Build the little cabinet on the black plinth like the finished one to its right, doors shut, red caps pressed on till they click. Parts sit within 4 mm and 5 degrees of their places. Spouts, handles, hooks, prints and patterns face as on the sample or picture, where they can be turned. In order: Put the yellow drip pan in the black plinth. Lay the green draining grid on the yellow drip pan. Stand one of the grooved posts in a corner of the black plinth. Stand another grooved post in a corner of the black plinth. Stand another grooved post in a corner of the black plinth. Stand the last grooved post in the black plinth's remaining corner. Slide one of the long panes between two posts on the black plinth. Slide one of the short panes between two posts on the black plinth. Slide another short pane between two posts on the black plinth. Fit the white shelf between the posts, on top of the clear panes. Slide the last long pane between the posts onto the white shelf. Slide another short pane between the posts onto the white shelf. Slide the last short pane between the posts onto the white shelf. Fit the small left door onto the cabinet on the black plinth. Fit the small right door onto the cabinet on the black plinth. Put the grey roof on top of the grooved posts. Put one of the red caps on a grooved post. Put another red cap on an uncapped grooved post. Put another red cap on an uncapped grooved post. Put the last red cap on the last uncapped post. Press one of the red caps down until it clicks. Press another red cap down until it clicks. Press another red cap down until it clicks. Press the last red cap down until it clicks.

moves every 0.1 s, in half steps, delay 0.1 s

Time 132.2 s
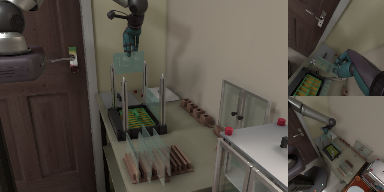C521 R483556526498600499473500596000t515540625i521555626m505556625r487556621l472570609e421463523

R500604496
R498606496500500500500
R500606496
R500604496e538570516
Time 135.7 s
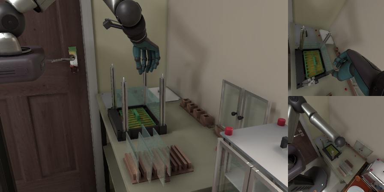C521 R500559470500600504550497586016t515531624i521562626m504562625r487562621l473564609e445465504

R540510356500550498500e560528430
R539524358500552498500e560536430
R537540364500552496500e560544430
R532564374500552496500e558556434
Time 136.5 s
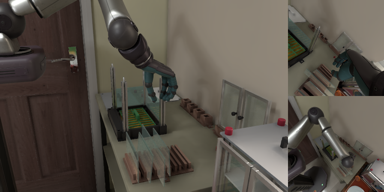C521 R512573429504600503588495547016t515531624i521562626m504562625r487562621l473564609e463478483

R505618469500528498500
R503596486498518498500
R499570494
R498540498
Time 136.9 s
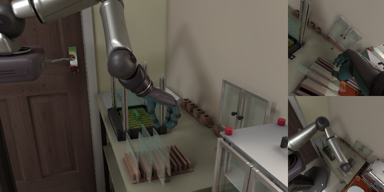C521 R514591423505600502595494530016t515531624i521562626m504562625r487562621l473564609e469490479

R498518500500502500500
hold
hold
hold
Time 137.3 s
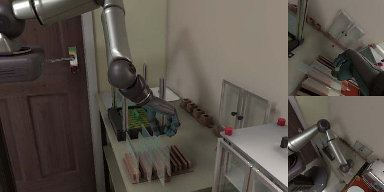C521 R514596422506600502596494528016t515531624i521562626m504562625r487562621l473564609e470494478

hold
hold
hold
R498498502
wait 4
R494504499502500496500
R492510497501498492500
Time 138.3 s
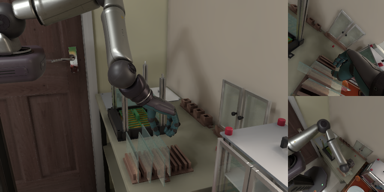C521 R514596423505600502596494528016t515531624i521562626m504562625r487562621l473564609e470493478

R490522497503498490500
R490534499503498490500
R492540499
R494538499
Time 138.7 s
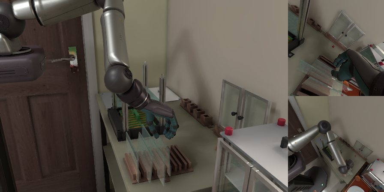C521 R513599423510599503595490529016t515531624i521562626m504562625r487562621l473564609e471495476

R496526500
R498514500500500498500
hold
hold
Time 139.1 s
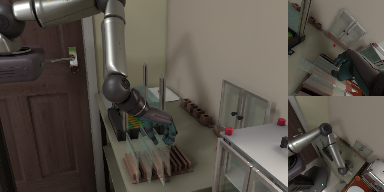C521 R513604422511599504595488529016t515531624i521562626m504562625r487562621l473564609e472499474

hold
Rt501507500i500496500m500495500r500496501l500506500
Rt500507500
Rt501509500i500496500m500495500r500495500
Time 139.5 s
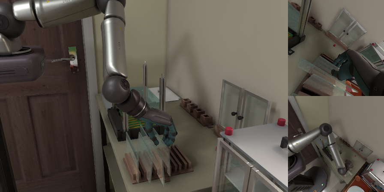C521 R513604422512599503595488529010t515535624i521560626m504559626r487560622l473567609e472499474

Ri500496500
Ri500496500
Rt500503498m500498499
Rt499501499i499496499m500497499
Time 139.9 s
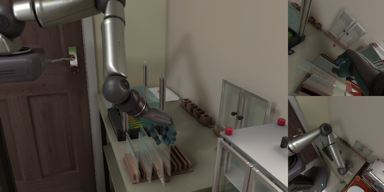C521 R513604422512599503595488529002t516540625i521556626m504557626r487557622l472570609e472499474

Rt499500499i499495498m500497498
Rt499502498i499496498m500497498
Rt499504498i500498499
Rt500508497i501498499
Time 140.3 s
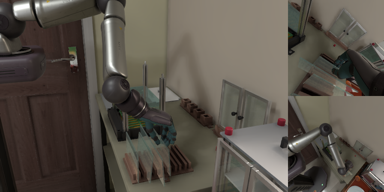C521 R513605422512599503595488529001t515538624i520554625m504554624r487557622l472570609e472499474

hold
hold
R498484500e499498506
R498470500
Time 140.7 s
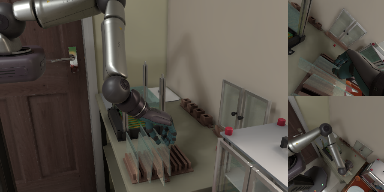C521 R513605422512599503595488529000t515539623i522555625m504555624r487557622l472570609e472499474

R498444500
R498422500
R498394498
R498372500e468414527
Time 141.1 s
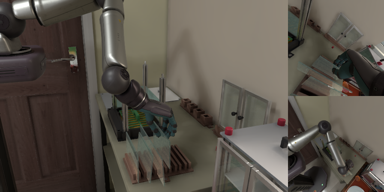C521 R513596423512599503595487529000t515539623i522555625m504555624r487557622l472570609e471495476

R495358507498500500500e457406538
R492356521494500499500e445404553
R480366548488502497500e427402581
R473380573481502494500e410408607
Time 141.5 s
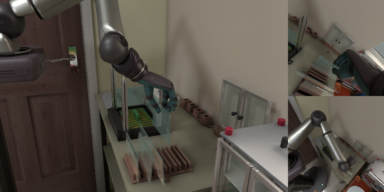C521 R512575424513599502595488529000t515539623i522555625m504555624r487557622l472570609e465481481

R468400587479504494500
R468416587479502494500
R473434573484496498500
R477448556488486499500
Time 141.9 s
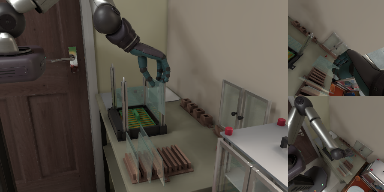C521 R508559437516598490595488529000t515539623i522555625m504555624r487557622l472570609e450467498

R482460542490474503500
R485468536492464505500e474480506
R489470531493456507500e488486497
R489470529495450507500e493486491
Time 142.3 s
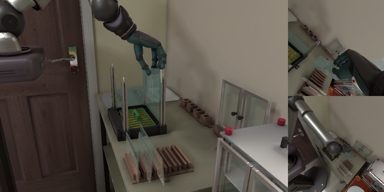C521 R505552444516598487590491542000t515539623i522555625m504555624r487557622l472570609e441461504

R489470529495448507500
R487472527497448506500
R487470529499448506500
R487470529501450508500
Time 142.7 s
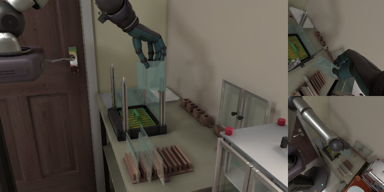C521 R504548449516598488575495566000t515539623i522555625m504555624r487557622l472570609e439458502

R489470529501450508500
R489470527501448506500
R489470527503448506500
R487470527504448504500e508496483
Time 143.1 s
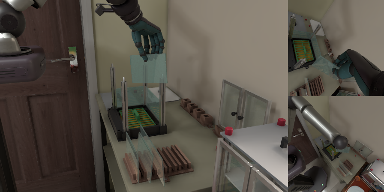C521 R502543454515599493554498584000t515539623i522555625m504555624r487557622l472570609e439456499

R487472527504448504500
R487472527504448504500
R489472529506448503500
R489470529506450503500
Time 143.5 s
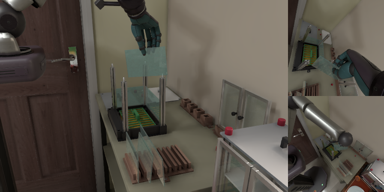C521 R500539459514599499528497596000t515539623i522555625m504555624r487557622l472570609e440455497

R489470527506450501500
R487470527506450499500
R487472529506448499500
R487478531506448499500e496484476
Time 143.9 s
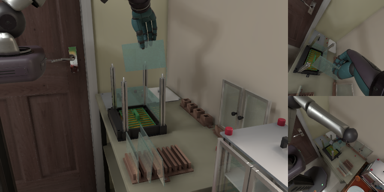C521 R499534464513599506500494600000t515539623i522555625m504555624r487557622l472570609e441454494

R487494529504452498500e498486476
R488510525504456498500e502488474
R492524517504468498500e506496479
R495530511e510500481
